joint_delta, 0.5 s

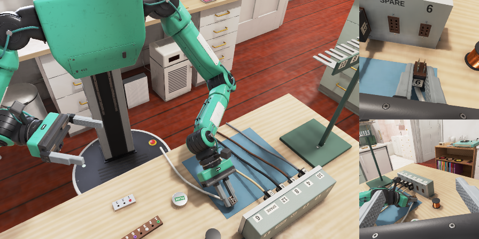R joints 18 39 -14 130 -105 43 -19, 528 -134 325, 55 83 -7, 83 -55 4, 110. L joints 26 30 -44 100 -6 -65 -122, 677 212 32, 82 11 -56, 13 -99 -1, 18. Torso joints 616. Camera 1031 -127 840, -65 30 -70, 42 91 0

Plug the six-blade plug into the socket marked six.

R501500499499500500500500 L504496499485498511501495
